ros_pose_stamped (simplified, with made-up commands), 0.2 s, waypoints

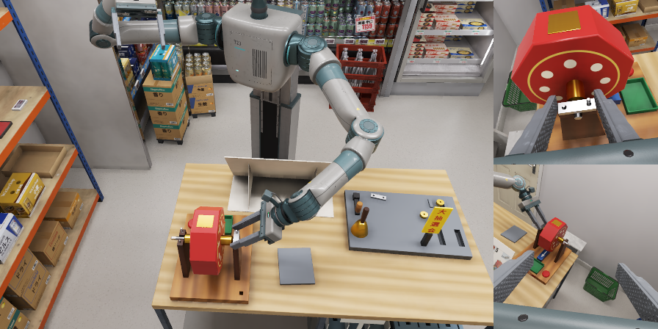R 510 -198 611, 66 56 -51, 72 -66 20, 128. L 789 296 211, 33 -69 -64, -91 -43 0, 57. Base. Camera 1337 666 1216, -60 -35 -72, -48 88 -3
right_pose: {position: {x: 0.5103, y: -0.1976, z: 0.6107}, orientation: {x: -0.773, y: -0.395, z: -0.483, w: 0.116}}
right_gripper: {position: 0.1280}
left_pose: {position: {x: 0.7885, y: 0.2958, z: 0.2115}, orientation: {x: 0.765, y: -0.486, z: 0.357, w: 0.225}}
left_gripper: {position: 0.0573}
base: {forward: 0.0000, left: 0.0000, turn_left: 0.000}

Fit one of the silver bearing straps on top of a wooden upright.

right_pose: {position: {x: 0.5104, y: -0.1976, z: 0.6106}, orientation: {x: -0.773, y: -0.395, z: -0.483, w: 0.115}}
left_pose: {position: {x: 0.7887, y: 0.2953, z: 0.2114}, orientation: {x: 0.767, y: -0.486, z: 0.353, w: 0.227}}
left_gripper: {position: 0.0723}
base: {forward: 0.0000, left: -0.0001, turn_left: 0.000}
